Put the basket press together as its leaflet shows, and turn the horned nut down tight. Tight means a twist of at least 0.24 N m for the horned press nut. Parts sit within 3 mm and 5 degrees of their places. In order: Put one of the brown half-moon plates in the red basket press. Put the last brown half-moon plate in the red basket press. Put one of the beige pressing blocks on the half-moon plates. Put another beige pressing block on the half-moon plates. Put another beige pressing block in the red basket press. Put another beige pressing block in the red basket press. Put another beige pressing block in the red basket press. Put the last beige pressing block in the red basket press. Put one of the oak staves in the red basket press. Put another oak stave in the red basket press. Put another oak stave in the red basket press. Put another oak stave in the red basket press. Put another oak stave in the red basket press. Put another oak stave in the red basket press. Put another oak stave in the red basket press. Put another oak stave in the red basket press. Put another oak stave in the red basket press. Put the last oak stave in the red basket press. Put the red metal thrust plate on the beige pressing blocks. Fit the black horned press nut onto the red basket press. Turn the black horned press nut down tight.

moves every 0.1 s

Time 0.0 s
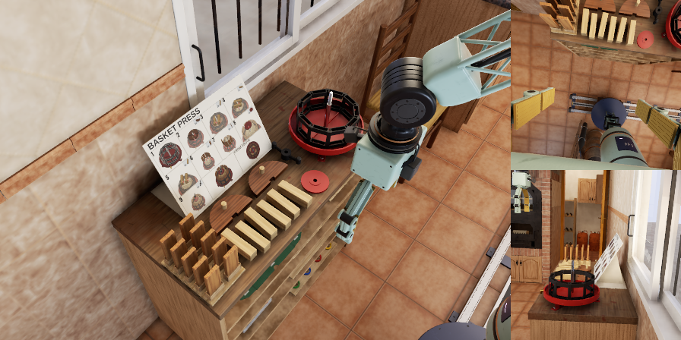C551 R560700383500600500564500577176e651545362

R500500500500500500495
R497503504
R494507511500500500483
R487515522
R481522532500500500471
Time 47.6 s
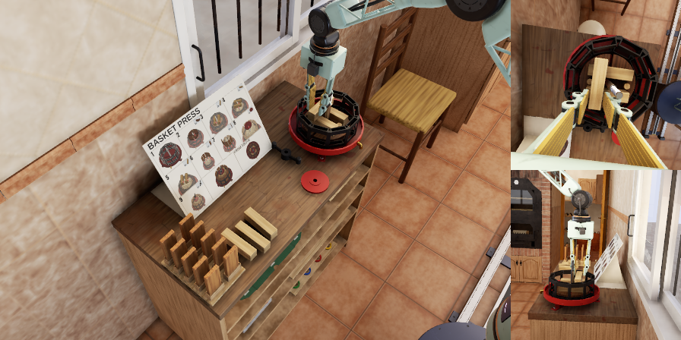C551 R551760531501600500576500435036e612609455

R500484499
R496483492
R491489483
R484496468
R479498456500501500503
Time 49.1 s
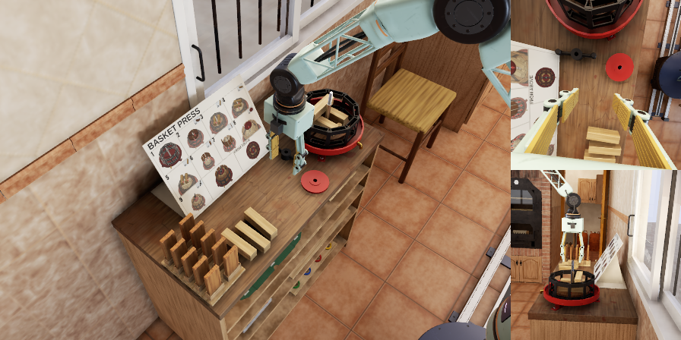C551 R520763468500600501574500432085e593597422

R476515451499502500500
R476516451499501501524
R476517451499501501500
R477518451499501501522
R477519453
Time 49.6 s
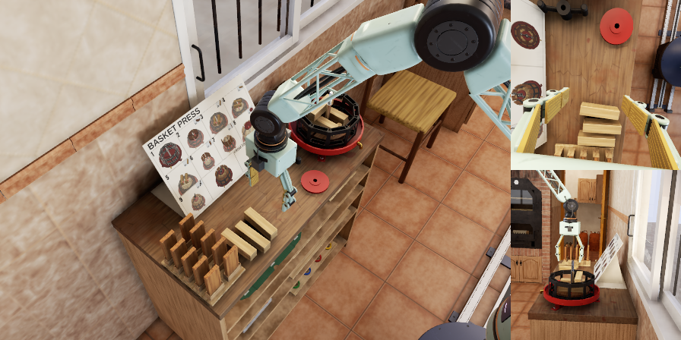C551 R507772443501600501572500430129e582601408

R478521456499501501510
R484519468
R491517481
R496510493498500501500
hold
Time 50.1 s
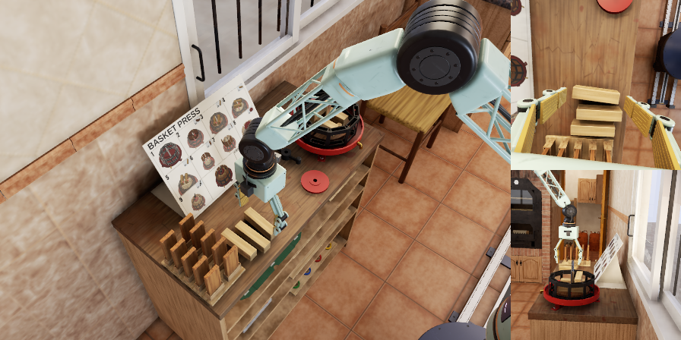C551 R501779431500600501571500430134e574607401

hold
hold
R500505500
R500511500
R501515500
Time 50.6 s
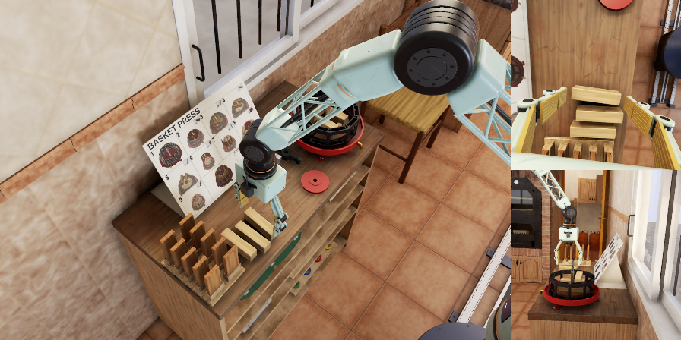C551 R501782431500600500571500430134e573608402

R501514500
R500508500
hold
hold
R500499499500500500460
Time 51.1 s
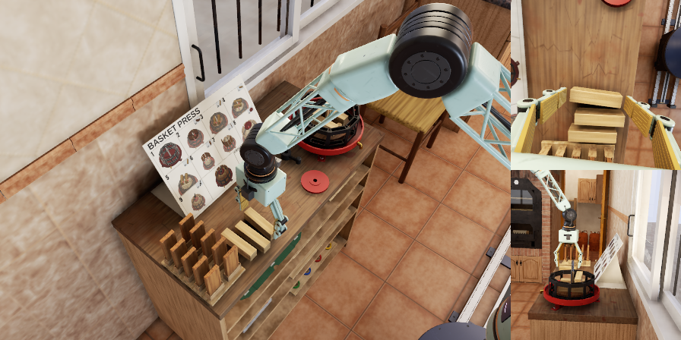C551 R501785431500600500571500430134e572610402

R500500499500500500460
R500500500500500500460
hold
R500500500500500500460
R500500500500500500490
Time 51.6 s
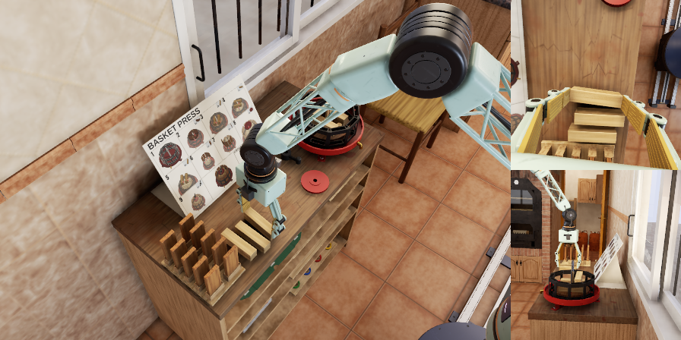C551 R501785431500600500571500430119e572610402

R500499500500500500490
R500494501500500500490
R502487503500499500500
R509479512500494500500
R516476523500488500500
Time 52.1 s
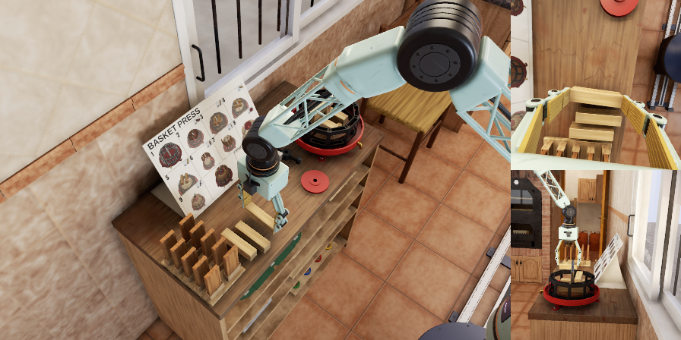C551 R503779434499600500575501434119e574607402

R522475532499485500500
R525475537499483499500
R526475538500482499500
R526474538501482499500
R527475538501482499500
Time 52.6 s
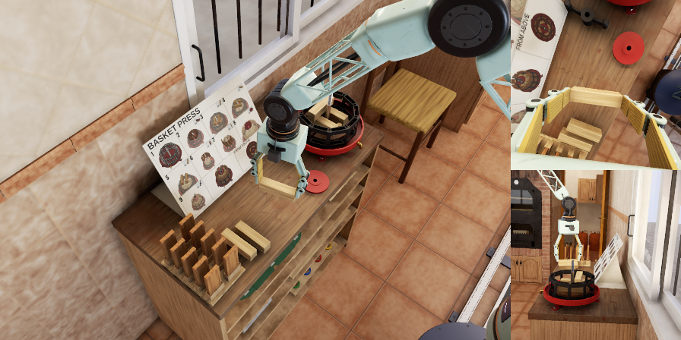C551 R517766453499600500592501461119e587597412

R526475539501481499500
R526477539501481498500
R526477538501482498500
R526479538501482499500
R526481538501482499500
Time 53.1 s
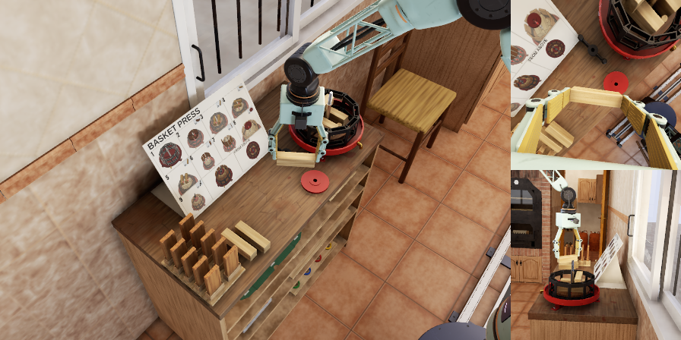C551 R531754473499600500600501495119e600590421

R525483538501482499500
R525484538500482499500
R526487538500482499500
R526489539501482500500
R526492538501482500500
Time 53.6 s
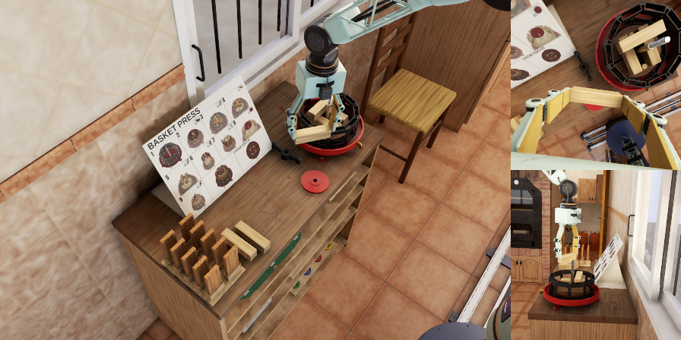C551 R544747493499600499596501529119e611588430

R526493538501482500500
R526498538501482499500
R526500538501482499500
R526503538502482499500
R526505538501482500500
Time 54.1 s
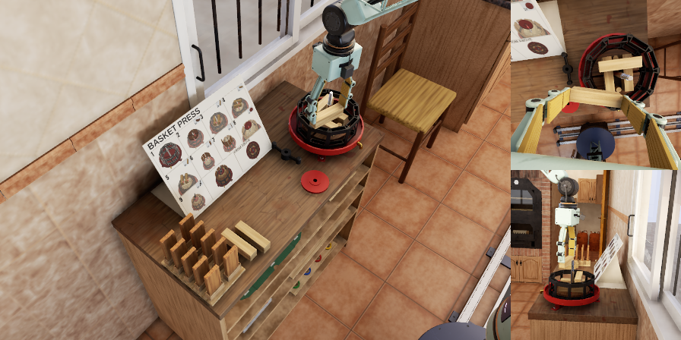C551 R558746513500600499581501559119e619590441

R525508538501482500500
R524510536501483500500
R518513526502487500500
R511512516502492500500
R505508506
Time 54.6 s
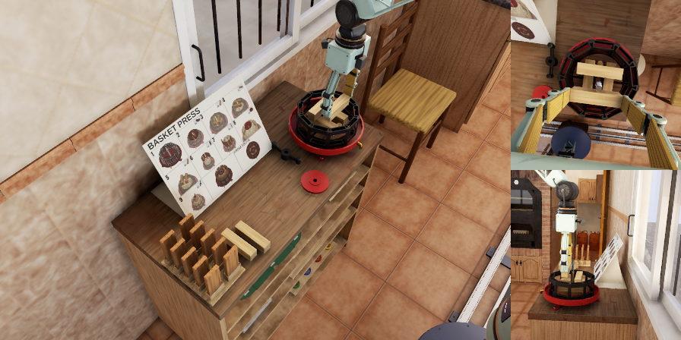C551 R568752527499600499564501576119e624595451

hold
hold
hold
R499504500499500499500
R499508500499500498500
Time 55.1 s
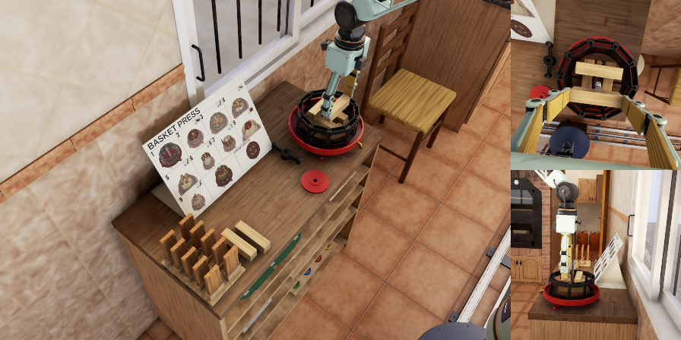C551 R568753527500600499564500576119e623596452

R499516500
R500519500
R500516500
R500511500
R500505499
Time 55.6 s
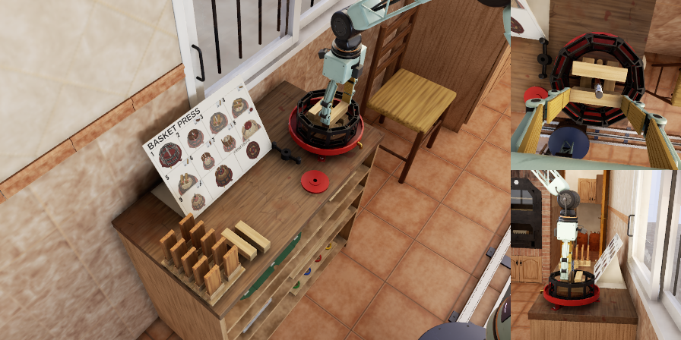C551 R567761527502600499565500576119e620601454

hold
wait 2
R500500500500500500510
R500500500500500500509
hold
hold
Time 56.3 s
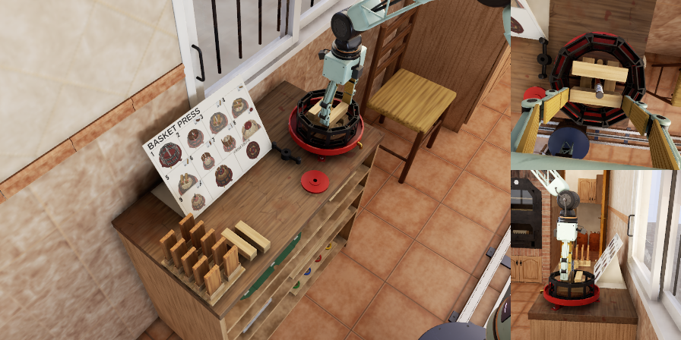C551 R567761527501600499565500576128e620601454

R500499500
R500492500
R499484499500501500500
R494480491500504500500
R488482481500508500500
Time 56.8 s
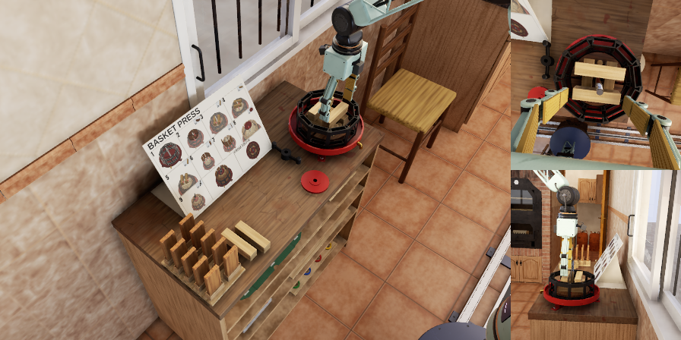C551 R567756526501600499566500575128e621598452

R479489468500513500500
R474496460500516500500
R471504457500517499500
R470507457500518500500
R471509456500518501500
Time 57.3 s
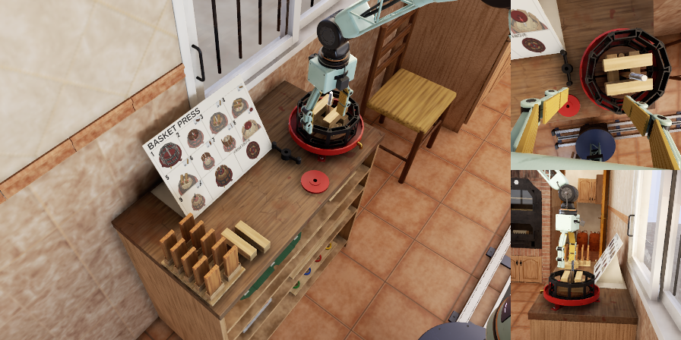C551 R553754506501600501585499553128e614593440

R471510456499518501500
R471511456499517501500
R471511457499517501500
R471511457499518501500
R471510457499518501500
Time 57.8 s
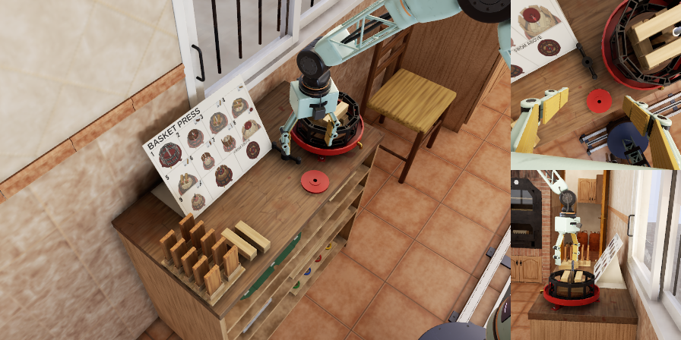C551 R538760483501600501597499522128e603593429

R471510456499518501500
R471510455499518501500
R471511455499518501500
R471511456499517501503
R470511456499518501500
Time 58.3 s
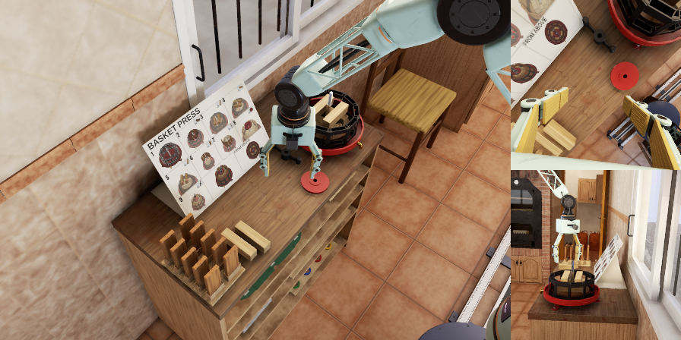C551 R522765460501600501599499489128e591595416

R470511456499518501500
R471511456499518501500
R471510456499518501500
R470510456499517501500
R470512456499517501503
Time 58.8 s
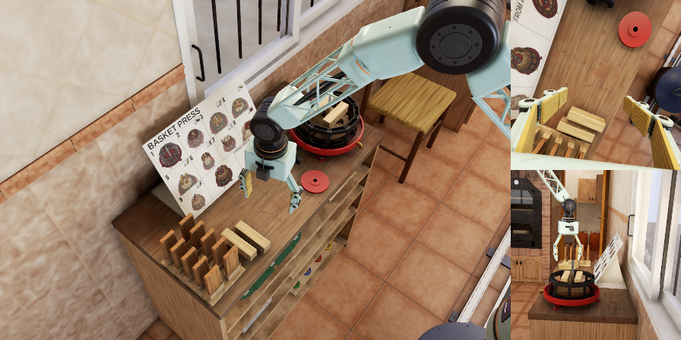C551 R507771437501600501590499457131e580600403

R472515457499517501500
R474516461499516502500
R480515471499512502500
R488513482499507501500
R495508493499503501500
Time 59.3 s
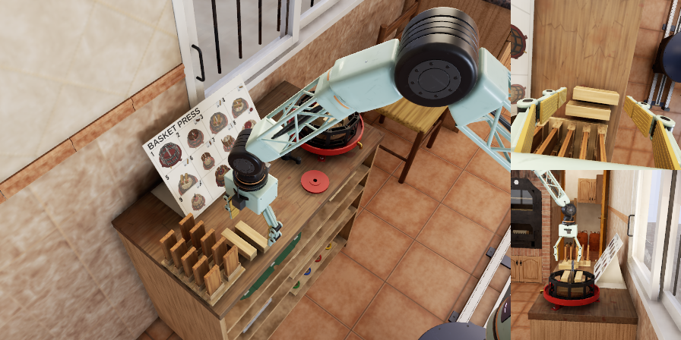C551 R495778419501600501577500436134e570607393

hold
hold
hold
R501508500
R501515500
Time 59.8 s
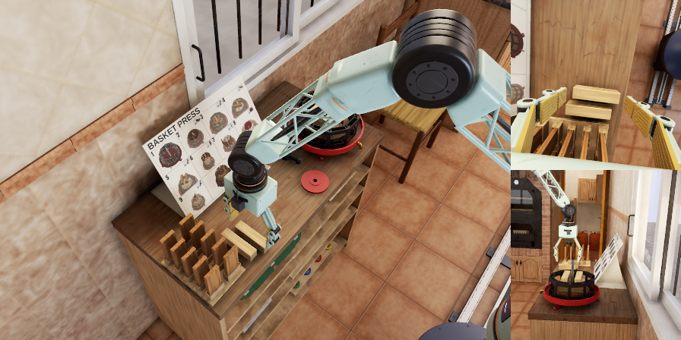C551 R495780419500600500576500435134e570608394

R500520500
R500516500
R501510500
hold
R500500500
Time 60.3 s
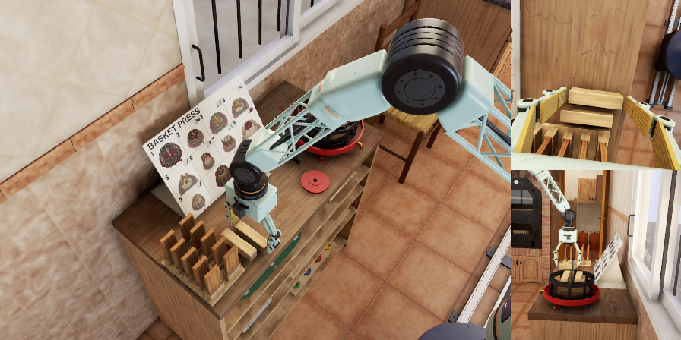C551 R495787419500600500576500435134e567613395

R500499500500500500460
R500500500500500500460
R500500500500500500460
R500500500500500500460
R500500500500500500490
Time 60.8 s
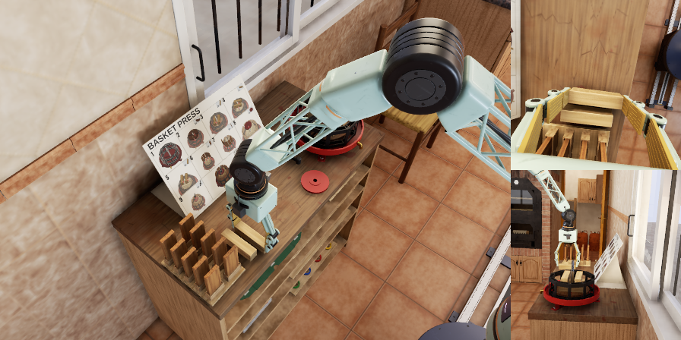C551 R495787419500600500576500435119e567612395

R500500500500500500490
R500499500500500500490
R500492501
R501482503
R507469512
R514462522
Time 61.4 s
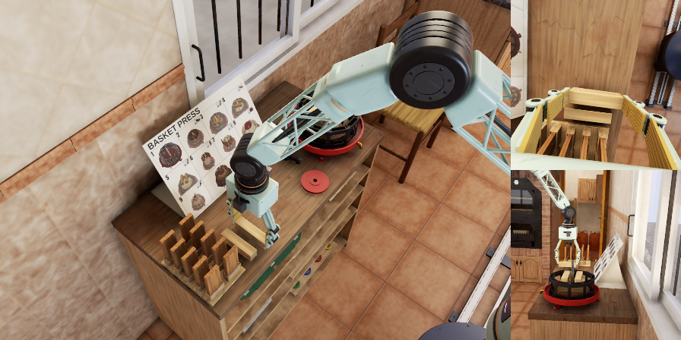C551 R496780421500600501576501435119e571608395

R520462532
R522468538
R524474541
R525476543
R526478544
